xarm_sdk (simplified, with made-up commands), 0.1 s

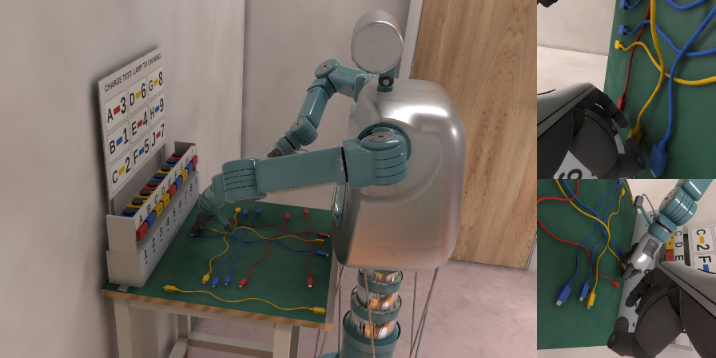R 412 -213 107, 50 -29 -82, 50 87 0, 10, tips 18 29 106, 18 64 108, 6 43 74. L 561 -54 10, 58 -5 -81, 8 100 0, 10, tips 17 -29 106, 18 -65 108, 6 -43 74. Base. Camera 147 1286 847, 13 -89 -43, -98 -17 5
right.set_servo_cartesian([411.5, -213.1, 106.5, 180.0, 35.2, 150.0])
right.set_gripper_position(85)
right.move_thumb(17.6, 29.2, 106.3)
right.move_index(17.6, 64.2, 107.5)
right.move_middle(6.2, 43.3, 74.3)
left.set_servo_cartesian([561.3, -54.0, 10.1, -179.9, 35.5, 175.2])
left.set_gripper_position(89)
left.move_thumb(17.4, -28.8, 106.1)
left.move_index(17.6, -64.5, 107.9)
left.move_middle(6.4, -43.3, 74.1)
base.move(0.0, 0.0, 0.0)

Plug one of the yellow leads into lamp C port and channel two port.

right.set_gripper_position(83)
right.move_thumb(17.6, 29.0, 106.3)
right.move_index(17.1, 64.3, 107.5)
right.move_middle(6.1, 43.3, 74.5)
left.set_servo_cartesian([560.5, -62.6, 9.2, -179.9, 35.5, 175.3])
left.move_thumb(17.4, -28.6, 106.3)
left.move_index(17.6, -64.4, 107.8)
left.move_middle(6.4, -43.6, 73.5)
base.move(-0.1, -0.2, 0.0)
